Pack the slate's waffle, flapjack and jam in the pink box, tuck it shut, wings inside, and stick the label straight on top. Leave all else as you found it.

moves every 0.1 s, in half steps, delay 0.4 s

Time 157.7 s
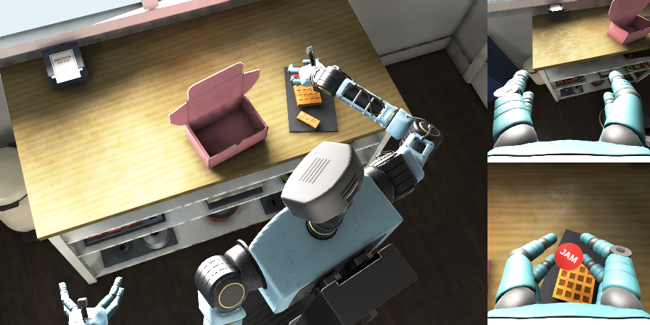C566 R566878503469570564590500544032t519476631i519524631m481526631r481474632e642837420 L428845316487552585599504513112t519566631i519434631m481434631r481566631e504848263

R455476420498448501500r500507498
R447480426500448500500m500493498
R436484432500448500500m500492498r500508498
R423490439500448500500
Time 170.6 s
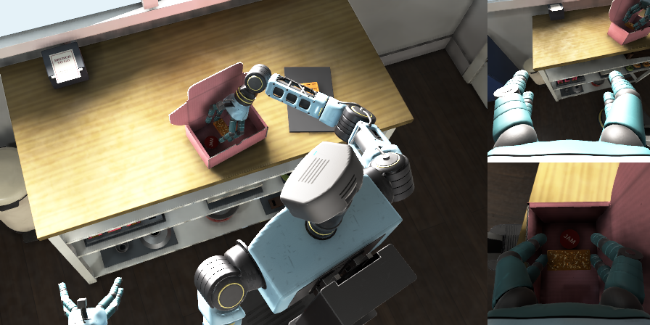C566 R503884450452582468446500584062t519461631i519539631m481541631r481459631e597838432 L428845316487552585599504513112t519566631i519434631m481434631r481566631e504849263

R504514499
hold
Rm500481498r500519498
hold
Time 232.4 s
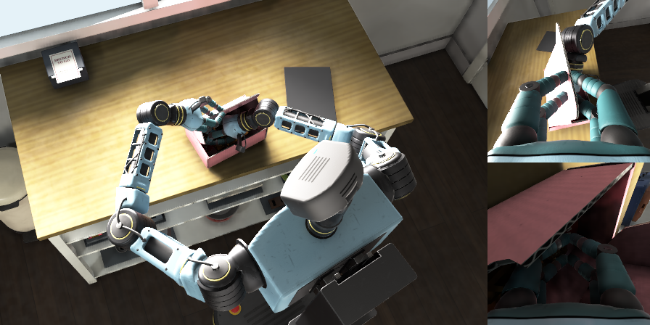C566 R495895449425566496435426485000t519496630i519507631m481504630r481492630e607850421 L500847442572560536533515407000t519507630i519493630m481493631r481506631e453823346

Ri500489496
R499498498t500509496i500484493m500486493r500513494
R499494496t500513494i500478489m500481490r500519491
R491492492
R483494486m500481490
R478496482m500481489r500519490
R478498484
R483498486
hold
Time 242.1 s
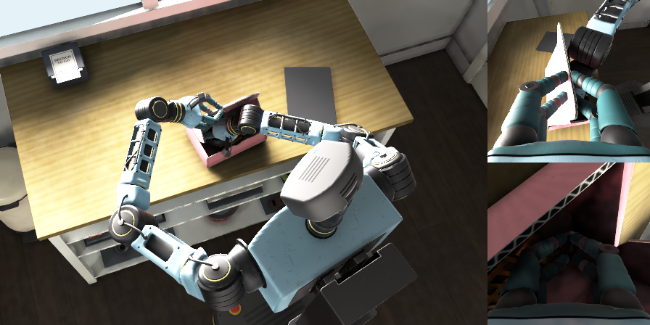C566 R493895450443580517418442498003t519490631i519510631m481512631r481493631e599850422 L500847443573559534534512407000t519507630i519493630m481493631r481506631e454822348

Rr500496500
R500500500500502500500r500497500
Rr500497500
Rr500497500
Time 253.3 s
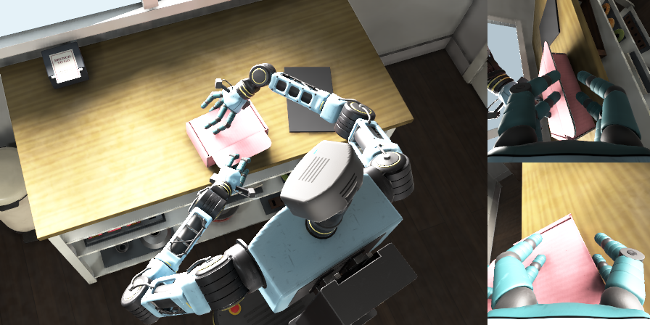C566 R495881458431565469485529595074t519454631i519545631m481546631r481454631e597836433 L520885421539549578489586451023t518520631i519480631m481479631r481520631e461851311

Rm500496500 L493530525497502505500
L492526523m500506499
Rm500494500 L493520519m500507499
Rm500492500 L495514512496500501500m500509499
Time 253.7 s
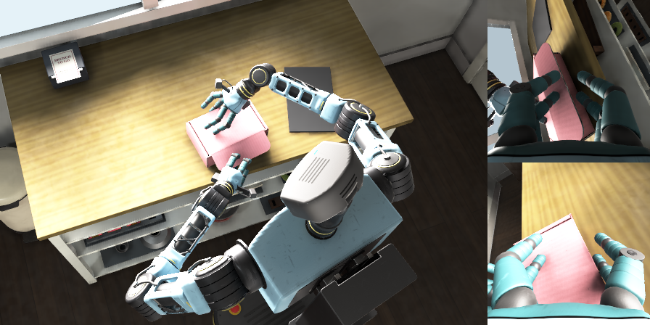C566 R495881458431565469485529595074t519454631i519545631m481547631r481454631e596836433 L520890423537551578483586451023t518520631i519480631m481477631r481520631e463852314

L497512509m500510499
Rm500490500r500499500 Lm500511499
Rm500489501 Lm500512499
Lm500513499
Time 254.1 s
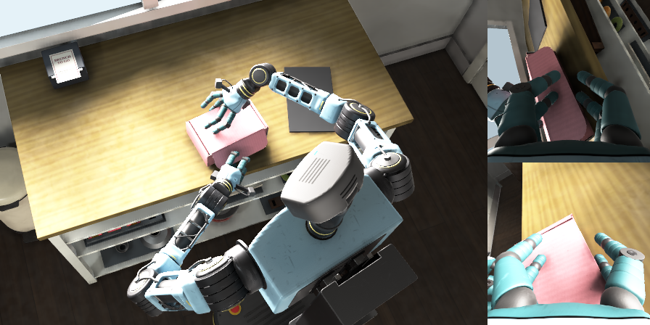C566 R495881458431565469485529595074t519454631i519545631m481549631r481455631e596836433 L519893426536551578481586452023t518520631i519480631m481475631r481520631e464852316

Rm500488501 Lm500514499
Rt500487500i500513500m500501502r500485500 L499510504t500502499i500498499m500512498r500502500
Rt500483500i500518500m500509503r500477499 L503506497t500502500i500498500m500512498
R502500501496504501500m500510502 L512500484491500498500m500513498r500502500
R506496505494506502500i500509499m500509501r500492499 L524488468m500513497
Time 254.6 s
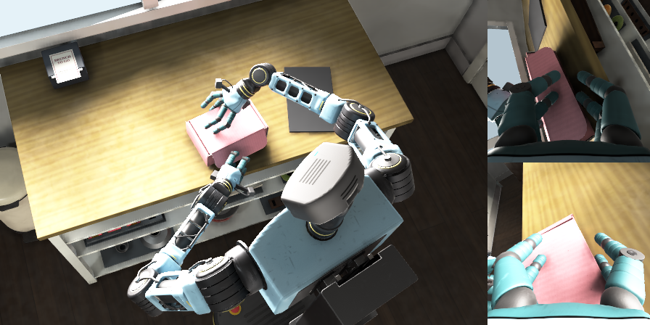C566 R495881458431565469485529595074t519454631i519545631m481549631r481455631e596836433 L519893426536551578480586453023t518520631i519480631m481475632r481520631e464852317

R511488509486510502500m500507499r500501500 L538472459491502498500i500499500m500512497
R517478514480516504500m500504499 L556456464491502498500
R525472520472522504500m500501499 L566446478491504498500m500503499
R529468527466526506500m500500499 L571444493494504500500m500496501
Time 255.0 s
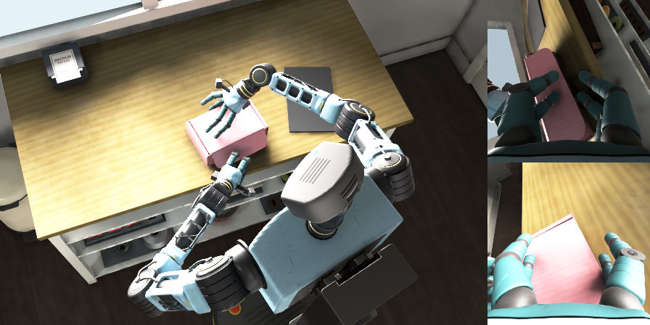C566 R495881459430565469485529594107t519438631i519561632m481559633r481434631e596836433 L520893425536552577480585452027t518522631i519479631m481479632r481521631e464853316

R529468529461526503500 L562452504494504500500m500492502
R526470530459526502500 L548466507m500491502
R520476523460520497500 L530476503e508500527
R509486516462514491500 Le501496516
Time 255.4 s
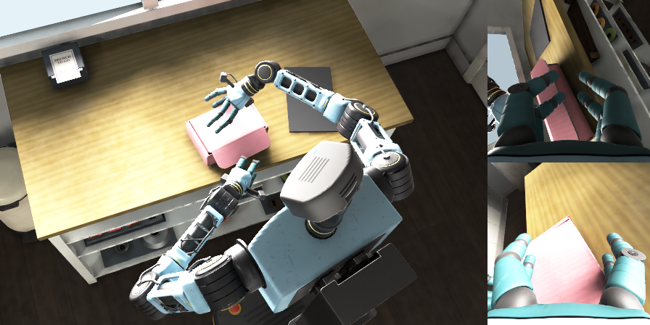C566 R498878461427560468493540592109t519437631i519563631m481563632r481437631e599836433 L528887420537555574480583448027t518522631i519478631m481488629r481522631e465854314

R501492510467506487500 L506494498
R497496505475502487500
R499498502483502491500
hold
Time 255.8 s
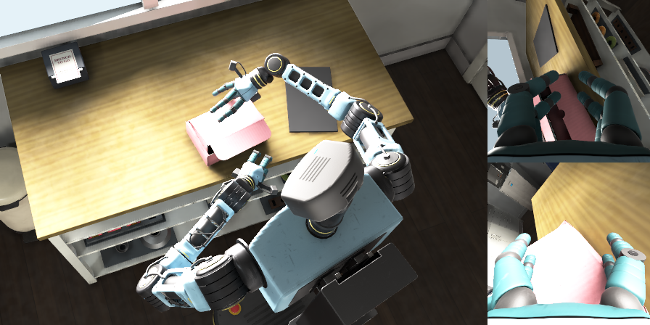C566 R502873466422552466504559581109t519437631i519563631m481563631r481437631e601836433 L535882421538557573479582446027t518522631i519478631m481479631r481522631e468856319

R501498498
R501498496499500498500
hold
hold
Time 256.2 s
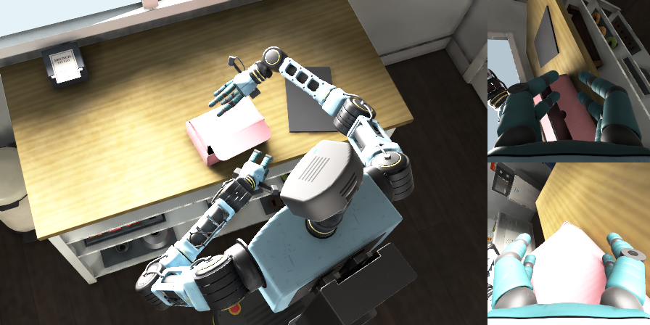C566 R501873467424552460510569572109t519437631i519563631m481563631r481437631e596834434 L536881421538557572479582446027t518522631i519478631m481478631r481522631e468855320

R504498499500498500500m500499500 Lt500494500i500505500m500506500r500495500
R504498499500496500500
L502494499t500494500i500505500r500495500
R504500499 L502488501t500494500i500505500m500506500r500495500
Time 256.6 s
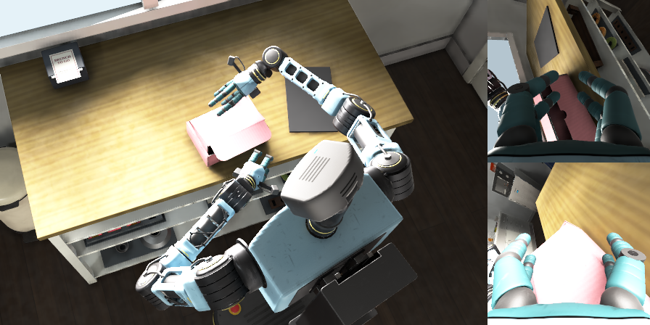C566 R501873467425552460511570571109t519437631i519563631m481563631r481437631e595833434 L536881421538557572479582446027t518522631i519478631m481478631r481522631e468855320

L504478505t500494500i500505500m500506500r500495500
Rm500501500 L502470508500498500500t500494500i500505500m500506500r500495500
L502464512t500494500i500505500m500506500r500495500
L500464515500496500500t500494500i500505500m500506500r500495500
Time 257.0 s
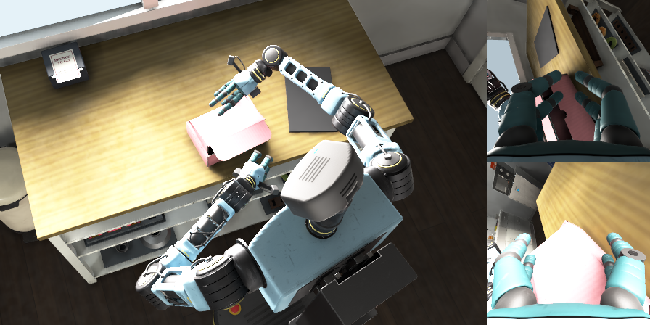C566 R502873467426552458509570571109t519437631i519563631m481562631r481437631e595833434 L536881421538557572479582446016t518515631i519483631m481484631r481517631e468855320

L498472513t500495500i500505500m500506500r500495500
L495482512i500505500r500495500
L491490513i500506500r500495500
L490494516t500495498i500507497m500507497r500494497
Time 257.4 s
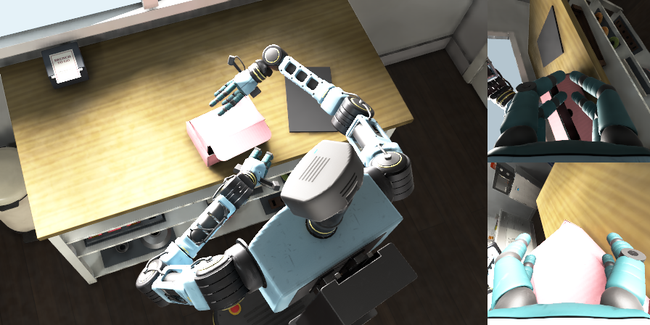C566 R502873467426552458509570571109t519437631i519563631m481563631r481437631e594833434 L536877423538557573480582446003t518508631i519488631m481491631r481511631e468855322

L490494516t500494497i500509496m500510496r500492496
L493494512t500497498i500504498m500505498r500497498
L492494509t500497498i500505498m500505498r500496498
Rm500499500 L494494508t500496499m500505498r500494498
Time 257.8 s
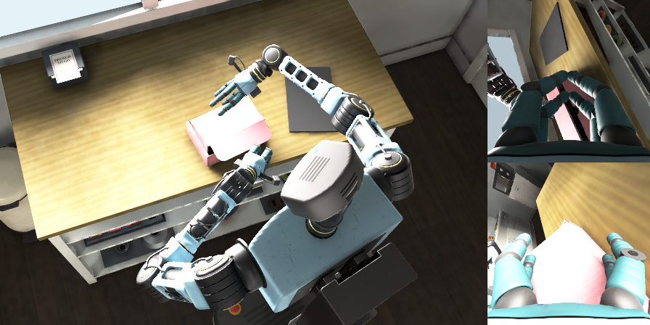C566 R502873467426552458509570571109t519437631i519563631m481563631r481437631e594833434 L535874425537557573480582446000t518505632i519492632m481494632r481507632e468854325

Rm500498500 L493498506t500496499r500494498
L494502508
Rm500497501 L491508513t500497498i500504498m500503498r500495498
L489514518r500496498
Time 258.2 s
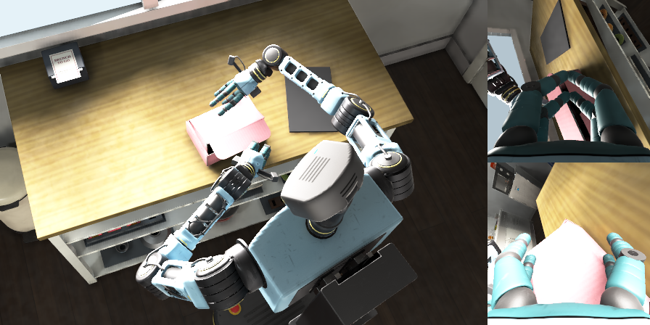C566 R502873467426552458509570571109t519437631i519563631m481565631r481437631e594833434 L534873427537557573480582446000t518505631i519492632m481496631r481508631e468853327

L485510525
R501500496500500500500m500496502 L480502531i500505497m500503498r500495497
L479494535
R503500495501502502500m500495502 L479490534
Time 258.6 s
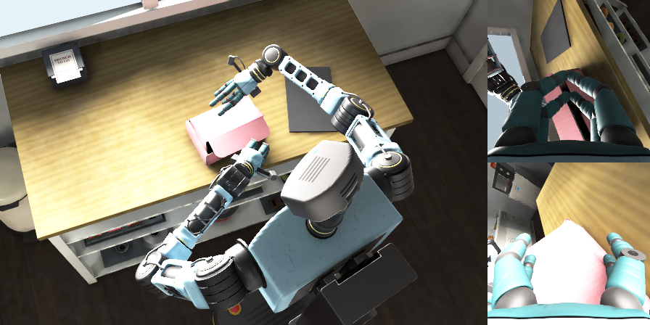C566 R502873467426552458509569571109t519437631i519563631m481565630r481437631e594833434 L533873428537557573480582446000t518505631i519492632m481496631r481508631e468853327

Rm500494502 L483492526r500495498
R503500495500502500500 L487492519
Rm500494502 Lm500502499
Lt500498498i500504498
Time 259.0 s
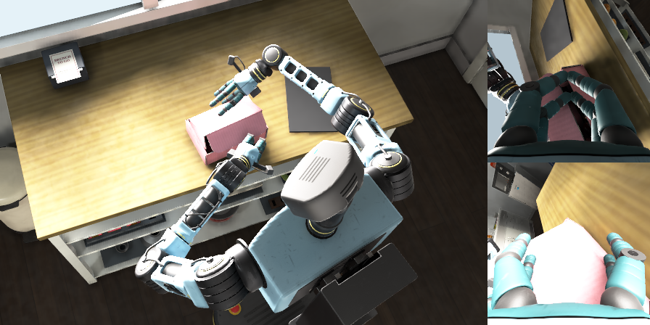C566 R502873467426552458508569572109t519437631i519563631m481565630r481437631e594833434 L530874433537557573480582446000t518505631i519492631m481497630r481509631e467852330

R500498494
Lt500498499
hold
Rm500495501 Lm500501499r500496498
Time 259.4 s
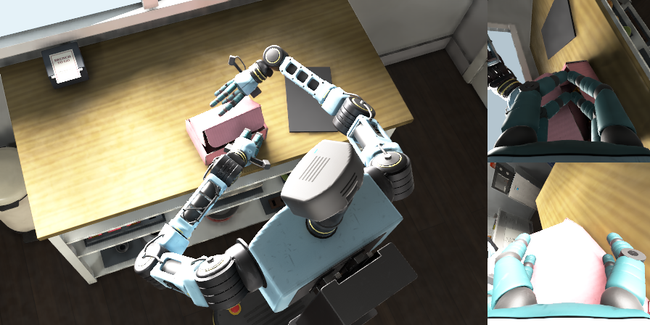C566 R502873467425552459508568572109t519437631i519563631m481563631r481437631e595833434 L529873436537557573480582446000t518505631i519492631m481497630r481509631e467851332

L496500501500502500500
R499498496501504502500 L492500500500504500500
R501500496503506503500 L489504503500506500500
R501500498506508505500 L484508509500508500500
R503500495510508505500 L482512516
R504500493512504507500m500497501 L480514525
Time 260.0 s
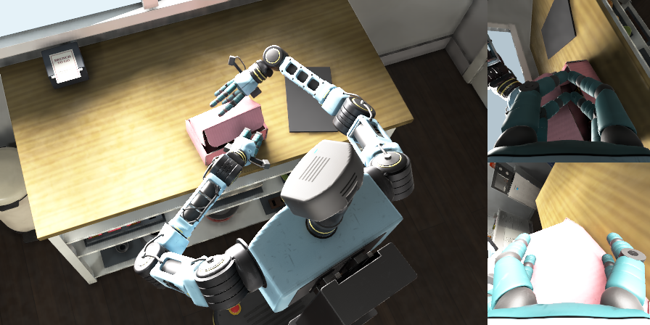C566 R502873467425553459509568572109t519437631i519563631m481562631r481437631e595833434 L528873436537557573480582446000t518505631i519492630m481496629r481509631e466850332

R505502488517502509500m500498501 L481516527t500498499
R508504485523500514500m500499501 L485522521
R509508483530500516500m500500501 L491522511
R511508480535500519500m500501500 L497518503
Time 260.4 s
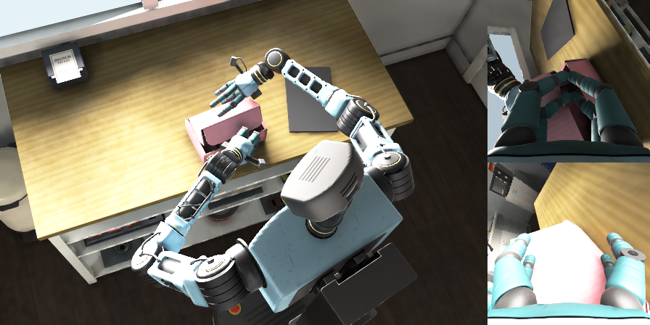C566 R502873467423552464510566575109t519437631i519563631m481561632r481437631e598835434 L526874438540557571478582446000t518505631i519492630m481496629r481509630e465849333

R509510481537500520500 L501508498
R509510481537500520500r500500501e547520482 L502504493
R507510483532500517500m500501499 L505500490r500496499
R506508486525500513500 L505500488
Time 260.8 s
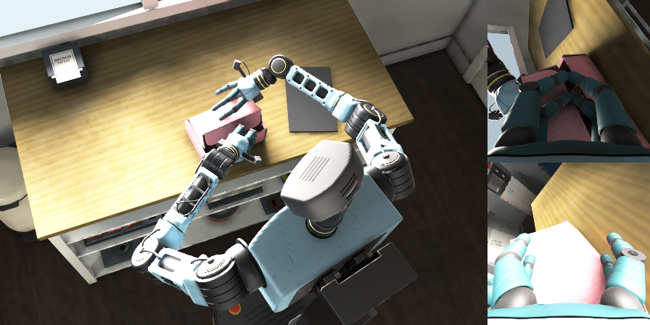C566 R503874466419551471506556582109t519437631i519563631m481561632r481437631e605838432 L524877441540558571478582446000t518505631i519492630m481497629r481510631e465848335

Rm500501499r500501500 Lm500499500
R502504493508498506500m500501500 Lm500499500r500496498
Rm500501500 L499498498
R501504496502500501500
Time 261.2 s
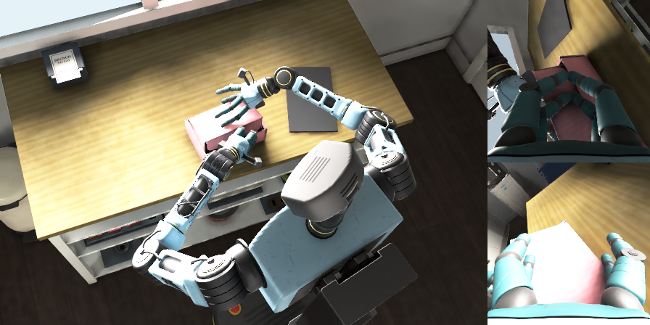C566 R504875464414547480501540592109t519437631i519563631m481562632r481437631e612841430 L525878440540557571478582446000t518505631i519492630m481497629r481510631e465849334

hold
Li500503499
hold
L499498498t500499499r500497499
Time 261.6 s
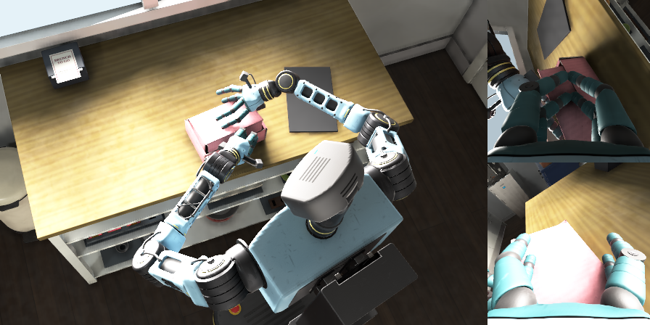C566 R504875464412545482499536593109t519437631i519563631m481563631r481438631e614842428 L525878439540558571478582446000t518505631i519492630m481497628r481510631e465849334

R501502496504500501500r500499500 L502494491t500504500i500498500m500494502r500502500
R500504494507502504500 L504488480t500513501i500489501m500484503r500511501
R501506489515502508500 L499478461502494499500t500518501i500484501m500478503r500516501
R502508487522502512500 L487472443504486499500i500486500m500482501
R504512486530500516500 L462472436506472498500m500490500r500507500
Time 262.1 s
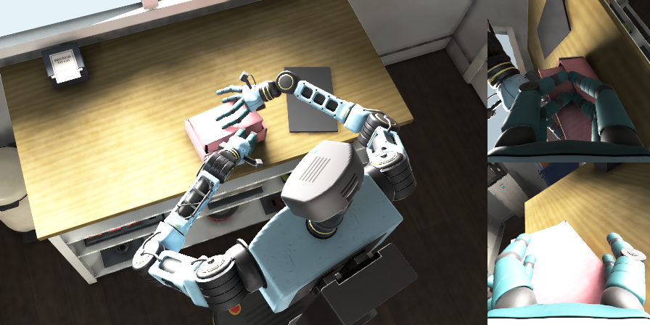C566 R504875464412545483500535594109t519437631i519563631m481563631r481437631e614842428 L525878439540558571478582446000t518505630i519492631m481497628r481510631e465849333

R504514486535500519500 L439476441506462498500i500497500
R504516486535500519500r500501500 L422482448508454498500m500499500
R505516488534500517500m500499500 L415484452508450498500t500499500m500501500r500499500
R503512491527500513500 L411486454508448498500
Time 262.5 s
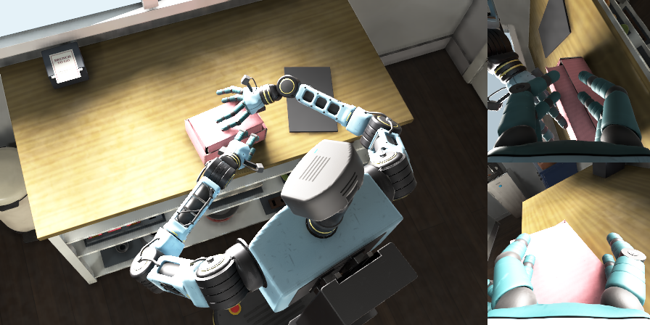C566 R505876463410543487499527596109t519437631i519563631m481564631r481436631e616843427 L524875434537557573481582446028t518523631i519478631m481477631r481524632e464850329

R502510493520500511500 L409486454508448498500i500501500
L405486453508448498500m500501500
L398486451508448498500r500499500
L385488449508450498500m500501500e500488429
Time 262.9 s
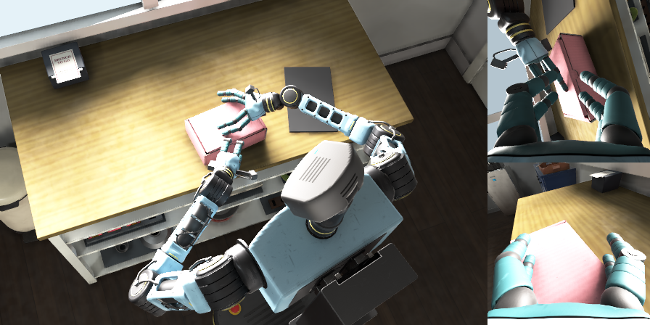C566 R505878461407536494497509600109t519437631i519563631m481564631r481437631e619847422 L512872426520554582495584446031t518524631i519476631m481475631r481524631e464853316

Rm500499501 L374492450508456500500
L364496451506464500500
Rm500498501 L360498452504472501500
L357500455504476499500
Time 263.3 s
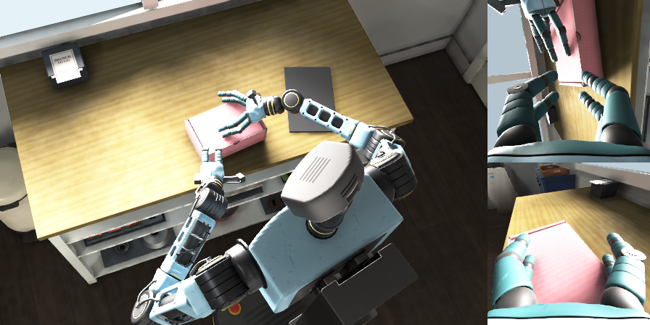C566 R505879461406533496497503600109t519437631i519563631m481563631r481437631e620850420 L496870419497550586511586450030t518523631i519477631m481476631r481524631e466854304

L357500455502480499500
L358500457502480499500
Rr500501501 L358500457502482501500e464428456
L358500457502482501500e468430462
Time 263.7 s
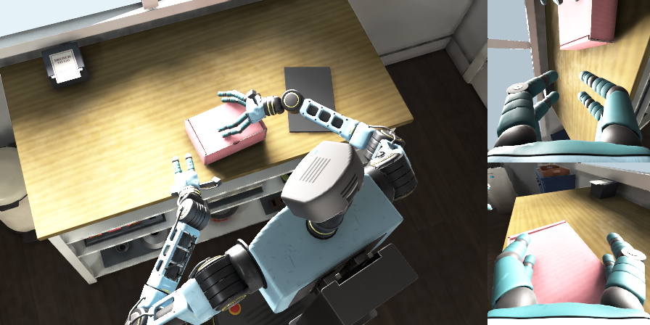C566 R505879461406533496497503600109t519437631i519563631m481564631r481437631e619850420 L475869411481548586520587456030t518523631i519477631m481477631r481523631e463849292

Rr500502501 L358500457504482501500e472432469
L360498456504482499500e478440475
Rr500502500 L360500456502482499500
Rm500498500 L360500456502482499500
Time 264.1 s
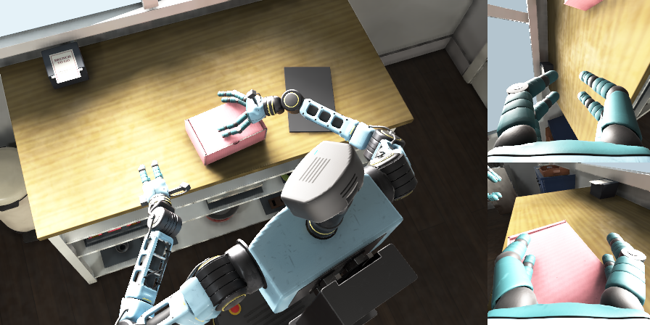C566 R505879461406533496497503600109t519437631i519563631m481563631r481436631e620850420 L452869404473547584525588459030t518523631i519477631m481477631r481523631e457838283

L358500457502482499500
L360498456502482501500
L360498456502482501500
Rm500498501 L360498456502480499500
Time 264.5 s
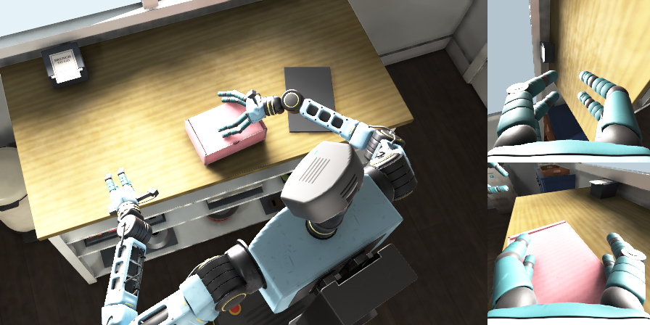C566 R505879461406533496497503600109t519437631i519563631m481563631r481437631e620850420 L429869398465546582529588463030t518523631i519477631m481477631r481523631e453827279

L360498458502480499500
L365500459502482499500
L371500461502484501500
Rr500502501 L396498466502486501500
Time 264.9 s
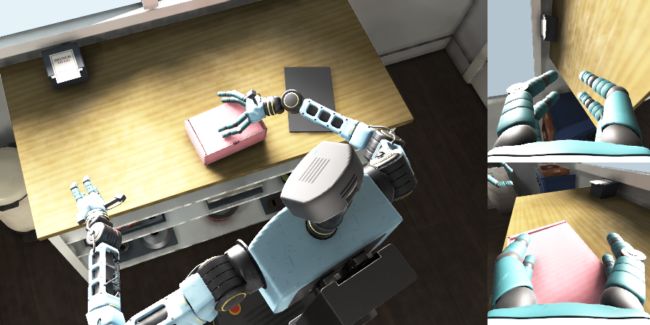C566 R505879461406533496497503600109t519437631i519563631m481563631r481437631e620850420 L407870391458545579532589467030t518523631i519477631m481477631r481523631e451821278

L424498475
L456498484500492500500
L479498492500496500500
hold
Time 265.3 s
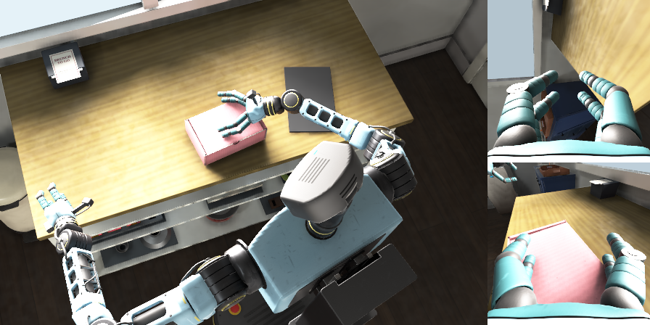C566 R505879461406533496497503600109t519437631i519563631m481563631r481437631e620850420 L385870385451544576536589471030t518523631i519477631m481477631r481523631e448818281

hold
hold
hold
hold
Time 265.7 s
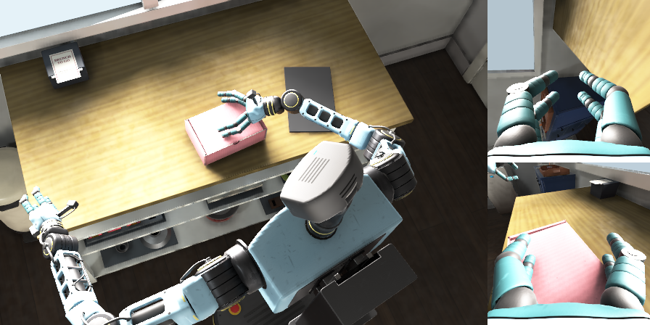C566 R505879461406533496497503600109t519437631i519563631m481563631r481437631e620850420 L377870383449543574537589473030t518523631i519477631m481477631r481523631e446817284

hold
Rr500502501 L506498500
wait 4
R499494498
R500486500
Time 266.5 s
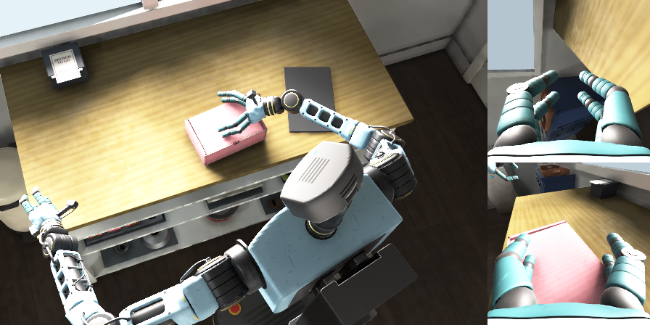C566 R505879461406533496497503600109t519437631i519563631m481563631r481437631e620850420 L377870383448543574537589473030t518523631i519477631m481477631r481523631e446817284

R501468504
R509452508
R529436514m500501500r500499500
R550432521r500499499
R554438521
